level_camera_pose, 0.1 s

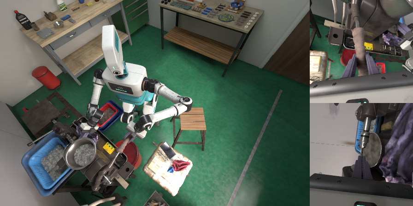R -615 949 259, -59 42 -69, 26 91 34, 1. L -268 947 281, -61 77 -20, -76 -49 43, 30. Base. Camera 1175, -6 85 52, 100 7 0
R346737315441542431526591534001 L433737320439577480424451543030 B500500500

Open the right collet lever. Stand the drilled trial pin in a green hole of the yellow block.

R348736317442542431520590538000 L433737320439577481424450542020
